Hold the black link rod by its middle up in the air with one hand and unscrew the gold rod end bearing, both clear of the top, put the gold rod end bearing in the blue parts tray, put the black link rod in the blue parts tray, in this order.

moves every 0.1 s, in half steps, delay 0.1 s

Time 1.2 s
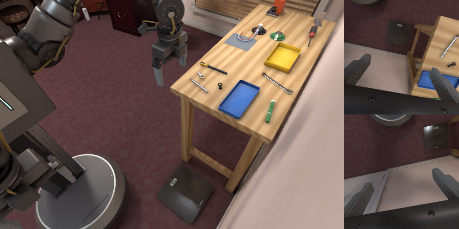C552 R431610276500600500560500580110e376529244 L494614377500600500561500580110e456531426

hold
R500494500 L500494500
R500482500e500482500 L500482500e500482500
R500466500e500464500 L500464500e500464500
R498450500e500450500 L498448500e500450500
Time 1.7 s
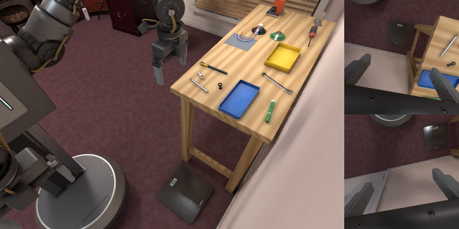C552 R431607276500600500560500580110e376525245 L495610377500600500561500580110e456528425

R498440500e496446503 L498440500e496446499
R498440500e496448503 L498442500e496448499
R500450500e498452500 L500452500e500452500
R500454500e500454500 L500454500e500454500
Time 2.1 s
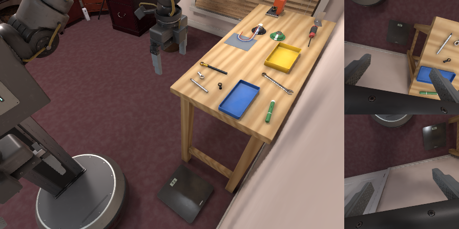C552 R430596276500600500560500580110e376516245 L494600377500600500561500580110e455518425

R500456500e500454500 L500454500e500454500
R500462500e502458498 L500460500e502458502
R498474498e505468495 L500474500e506468501
R500488498
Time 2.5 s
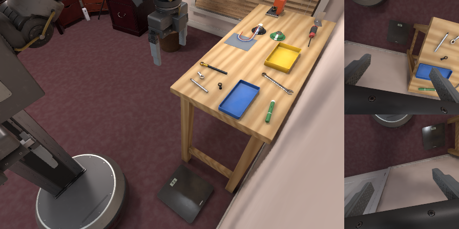C552 R430589276500600500560500580110e376507245 L494592377500600500561500580110e456510425

hold
hold
hold
hold
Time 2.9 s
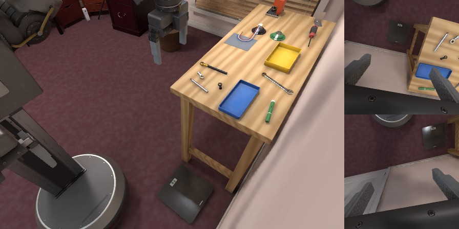C552 R431589276500600500560500580110e376507244 L495592377500600500561500580110e456509426

R498502502506508499460e493498493 L506504497495506495460
R499506504512516496460 L519510493486514490460
R499512508521532495460e482516448 L539522488475526483460
R500514512533544491460 L556530484464536477460
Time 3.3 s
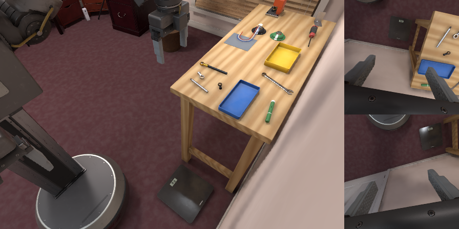C552 R430590277502600506568494573080e375508240 L498594376505600492567503574080e456513430

R500518516545562491460 L574540479453550467465
R501518518554574494470 L587546475443558456500
R500516516557580500500e464606382 L593550484444558448500
R500512514557580504500 L592550496447550441500
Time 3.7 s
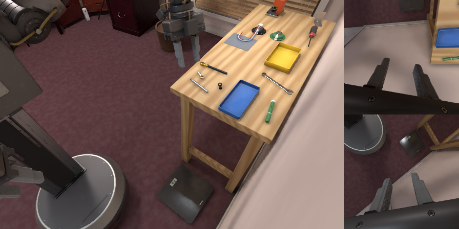C552 R430593280515593534591474531036e369523219 L513602372519587455589503545045e457538449

R500508512550568507500 L578544507461534443500e492750558
R499502508540554510500 L560538509474520449500e491742522
R499500506534544511500 L549534515483512454500e482696501
R500502502534542511500 L546534524485508454500e466648501
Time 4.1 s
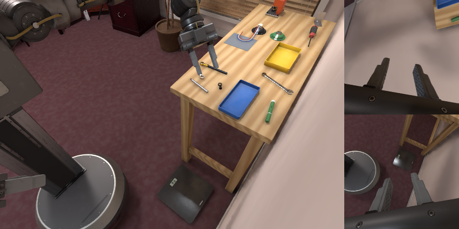C552 R431594282527582550596477486036e363537207 L526610374536566434593480530045e455581456

R499500504541552516500 L554534538487498439500e439654501
R499500506554566522500 L564542561486482421500e407688489
R499500506563574531500 L565546581489464413500
R503500504568574538500 L555540595493446414500
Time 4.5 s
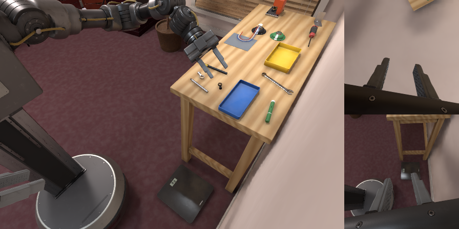C552 R431594283540569561583501445036e356551199 L537617384565537433573444539045e440613455

R502500502571568544500 L537528598499430427500
R502502498574566550500 L517522599501416441500
R502502498574562552500e461574480 L505518600499406464500e433600415
R504502497576560551500 L495524604495400482500e447624322
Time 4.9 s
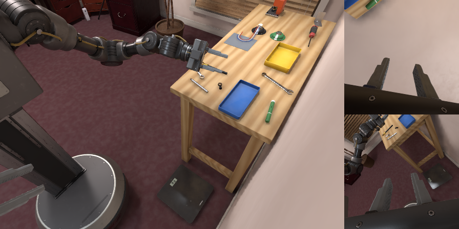C552 R431594283550551570545553428036e349566194 L543622402597505475520424562045e419642439

R506504497577558553500 L497528614491402507500e496600298
R506506497577554553500 L501538617486408528500
R509510495579548557500 L514534623487420546500
R510512497581542557500 L521540626485434561500
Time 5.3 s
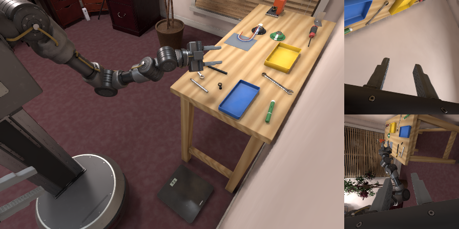C552 R432595282561535571497591458036e342579192 L543628425593518532490428568045e424654408

R514516498583538558500e477570505 L526544623482454569500
R514516498585536558500e477568507 L525546614477474574500
R514520498586532560500 L516550597468494573500e613412538
R514522496588530560500 L505556576460512571500
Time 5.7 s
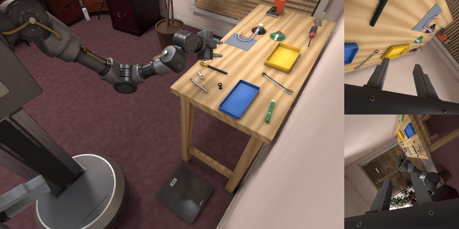C552 R435599282568520571457589516036e338592194 L548638446566561543509436577045e449641410

R518526497589526558500 L493566548449528566500
R522532497591522555500 L482572529444536561500
R525538502593518553500 L479566519445536553500
R527544506594514551500 L480556513454532543500
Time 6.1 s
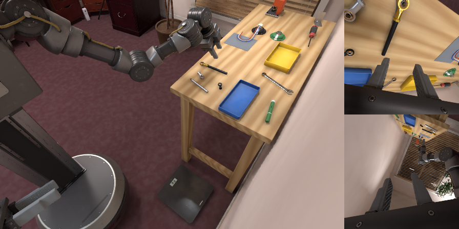C552 R439604281574504567438542566036e335608199 L546651453539592505545476586045e464625412

R530554510596510546500e492598554 L483538509466524531500
R530564512597506542500 L486524504477518522500
R529576518601504538500 L492512501486510512500
R526582524598502532500
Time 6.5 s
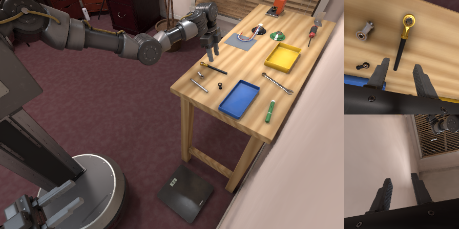C552 R445616283578485560438476575036e334627211 L543657454523596484558499581045e469614418

R522582529590502523500
R518576528577502517500
R513560522556502510500
R509544517539500506500
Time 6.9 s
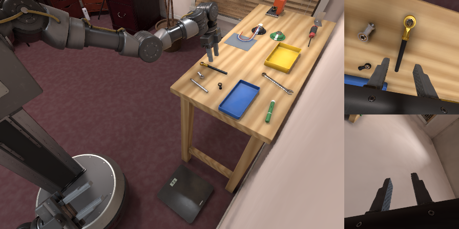C552 R448630289582467547444435551036e332646232 L543657454523596484558500581045e469613418

R505522507521502503500
R501510504510502501500
hold
hold
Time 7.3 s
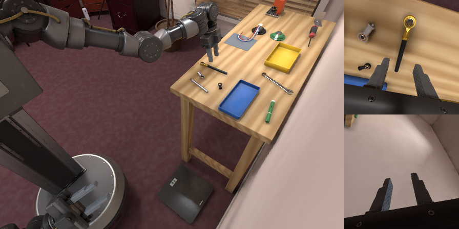C552 R449633290582463543445429545036e332649237 L543657454523596484558500581045e469613418

hold
L505512495500500500487
L513526490
L522546483
L527556478
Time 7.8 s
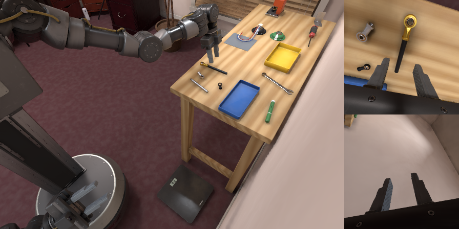C552 R449633290582463543445429545036e332649237 L545660453522596484558500581039e470612418

L523556480
L516548485
L507532495
L502520498
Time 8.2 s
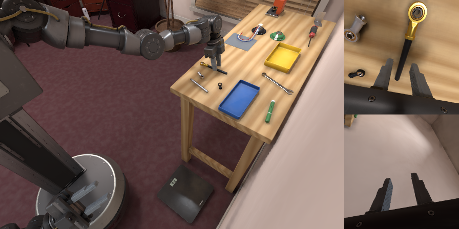C552 R449633290582463543445429545036e332649237 L549671450522596483559500581032e472609418

hold
hold
L500500500
hold
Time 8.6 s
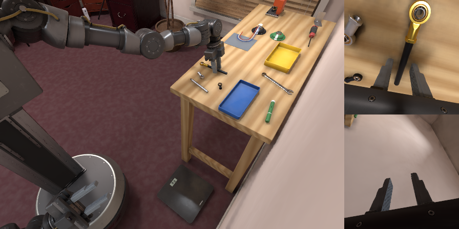C552 R449633290582463543445430545036e332649237 L549672450523596484558500581032e472610418

hold
L500500500500498500468
hold
hold
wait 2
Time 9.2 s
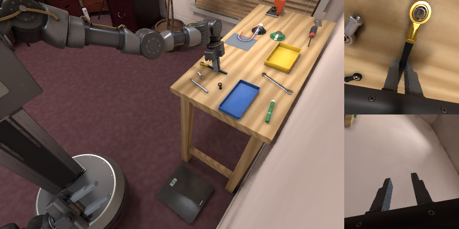C552 R449633290582463543445430545036e332649237 L549672450523596484558500582012e472610418

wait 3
L500490500
L500478498
L497460490500500498500
L491446477497496494500
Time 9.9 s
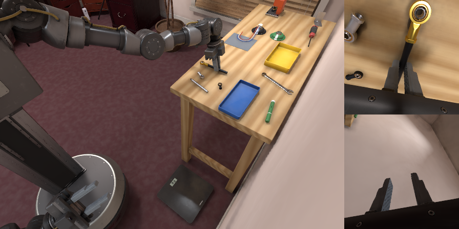C552 R449633290583463543445430545036e332649237 L549669449523596484558500582011e472611416

L482440450490490489500
L477442425486486486500
L469452399481482481500
L465456384478480477500
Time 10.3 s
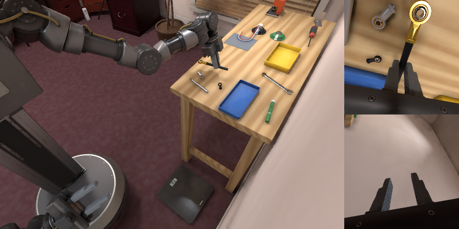C552 R449633290582463543445430545036e332649237 L545658437533592479551501586011e467624405

L461460374476478475500e452576406
L461458374476476473500e450566406
L461460376476476473500
L461458376476478473500
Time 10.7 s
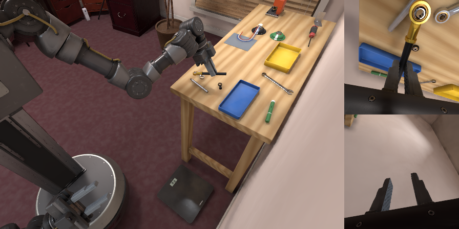C552 R449633290582463543445430545036e332649237 L537650414553581473537507592011e457638387

L459458377476478475500
L459458377476478475500
L459458377476476477500
L460458379477478479500
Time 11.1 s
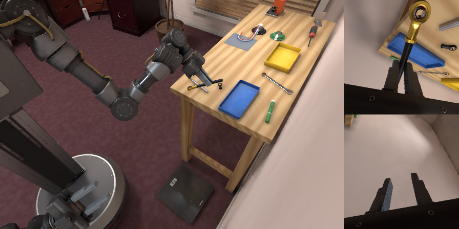C552 R449633290582463543445430545036e332649237 L529642391569566471525516595011e445645367

L458458379478478487500
L458460383479478495500
L460464391482480501500
L463466400482482503500
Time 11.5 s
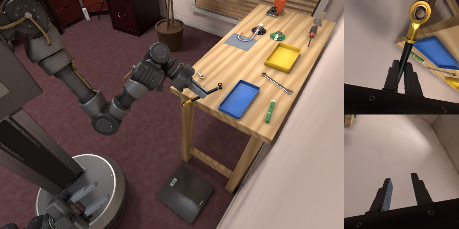C552 R449633289582463543445430545036e332649237 L522635369576559474511528595011e430652363

R502498502 L464468406482484505500
R508498503500498500500 L464470408483486507500e514506648
R515496504 L464470408483488507500e544480635
R524496509500496502500 L464470406483488507500e570460607
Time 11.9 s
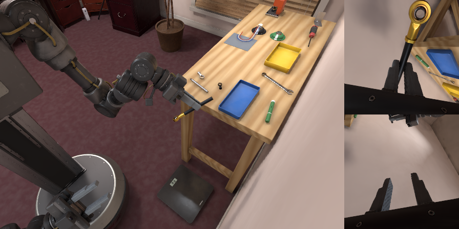C552 R450633290582463544445430544036e333649237 L515630352576560476500538592011e431654392

R534494511503496504500 L461470403483486507500e585448568
R544492514503494504500 L461468399483484509500e592446519
R553488518503494504500 L458466391483482509500e588446469
R558488520503494504500 L459464389481482509500e577454430
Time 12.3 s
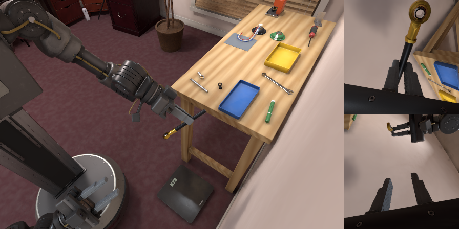C552 R458631293581464546445428541036e341648239 L507624333576561477488548587011e448644399

R559486519503494504500 L460466393483482509500
R558486520503494504500 L467470412485484508500
R556486520503494504500 L476476437489488506500
R547490517503494504500 L488486463492492503500
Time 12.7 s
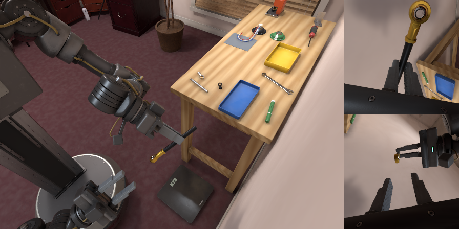C552 R469629296580465548444426538036e353645243 L500619315575562479477555580011e457637384

R534492513 L496492484
R521494507
R509498505
hold
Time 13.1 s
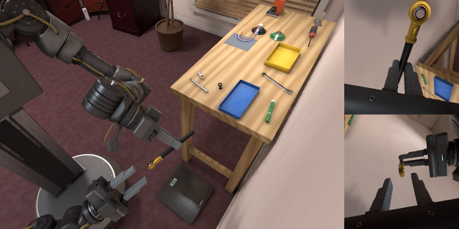C552 R475628298579465550444425536036e358643245 L499618313575562479475556579011e458637382

hold
R509496507500500500491
R518490513e521490505
R532482524500500502500
R537480529
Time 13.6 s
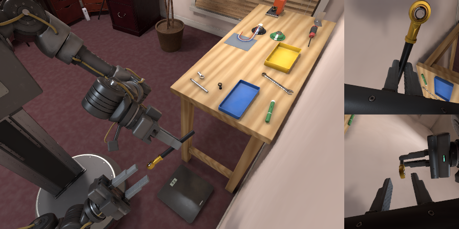C552 R477627300580465550445425536027e361642246 L499618313575562479475556579011e458637382

R532484526
R523490517
hold
hold
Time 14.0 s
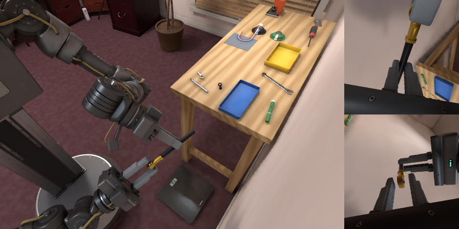C552 R483624304580466550445425536027e366640249 L499618313575562479475556579011e458637382

hold
hold
R500498500
hold
hold
R500498500
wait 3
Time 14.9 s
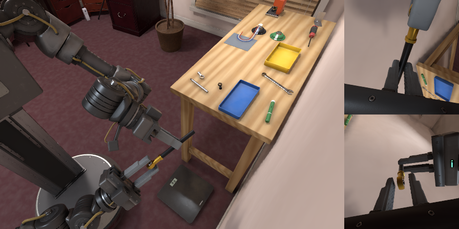C552 R483624304580466549445425536027e366640249 L499618313575562479475556579011e458637382

R498500500500500500473
hold
hold
hold
R500498500
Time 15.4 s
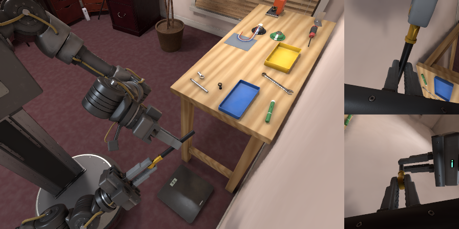C552 R483624304580466549445424536012e366640249 L499618313575562479475556579011e458637382

hold
R500498500478508487500
R500498500442524462500
R500498500409538443500
R500498500395546433500e520468471
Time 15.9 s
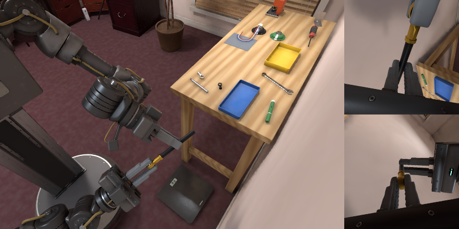C552 R483624304580466550440452564012e367638247 L499618313576562479475557579011e458637382

R500498500393546433500
R500500500393546433500 L498500498
R500500500393546433500
R500498500393546433500
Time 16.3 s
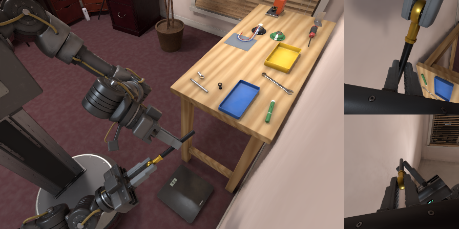C552 R482624304580466550460532586012e371632242 L499618313576562479475556579011e458637382

R500498500393546433500e528464484
R500498500393546433500
R500498500393546433500
R502498500393546433500
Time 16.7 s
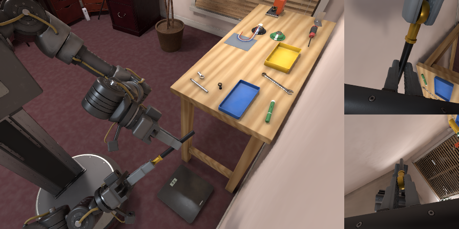C552 R482624304580466550509589545012e376625239 L499618313575562479475556579011e458637382

R500498500395546433500e530464498
R500498500395546433500
R500498500395546433500
R502496500393546433500
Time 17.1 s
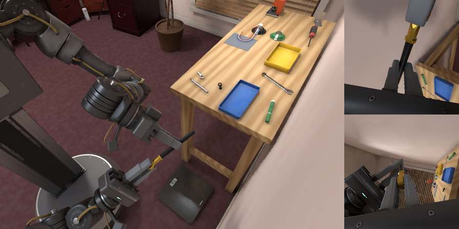C552 R482624304580466549551581472012e381619238 L499618313575562479475556579011e458637382

R500498500393546433500e529464508
R500496500393546433500
R500498502393546431500
R500498502393544431500
